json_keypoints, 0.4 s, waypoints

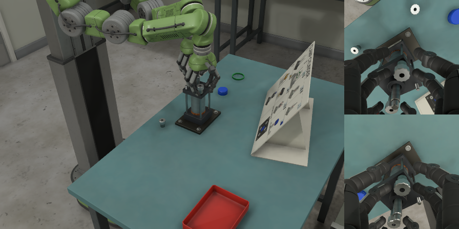R 615 -46 190, 0 0 -100, -54 -84 0, 34, tips 18 -25 147, 18 25 146, -18 25 146, -18 -25 146. L 522 36 190, 0 1 -100, 55 84 0, 34, tips 19 25 147, 18 -25 146, -18 -25 146, -18 25 146. Base. Camera 1219 -993 935, -49 62 -61, 81 59 -5
{"right": {"points": [615.1, -46.2, 309.5, 629.6, -23.3, 189.6, 600.4, -68.3, 189.5], "thumb": [18.4, -25.0, 146.9], "index": [18.4, 24.6, 146.5], "middle": [-18.4, 25.3, 145.9], "ring": [-18.4, -24.6, 146.2]}, "left": {"points": [522.1, 35.5, 309.8, 536.6, 58.5, 189.9, 507.2, 13.7, 189.7], "thumb": [18.7, 24.6, 146.7], "index": [18.4, -25.0, 146.5], "middle": [-18.4, -25.0, 146.1], "ring": [-18.4, 25.5, 146.3]}, "base": [0.0, 0.0, 0.000]}

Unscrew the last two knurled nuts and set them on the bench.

{"right": {"points": [601.7, -54.0, 310.1, 625.3, -51.2, 190.2, 579.2, -55.8, 190.0], "thumb": [18.4, -19.1, 146.9], "index": [18.4, 19.9, 146.5], "middle": [-18.4, 21.4, 146.6], "ring": [-18.4, -20.8, 146.3]}, "left": {"points": [534.2, 44.2, 309.9, 558.3, 46.8, 190.1, 511.7, 42.3, 189.7], "thumb": [18.7, 19.6, 146.7], "index": [18.4, -20.2, 146.5], "middle": [-18.4, -21.2, 146.2], "ring": [-18.4, 20.1, 146.9]}, "base": [0.0, -0.1, 0.000]}
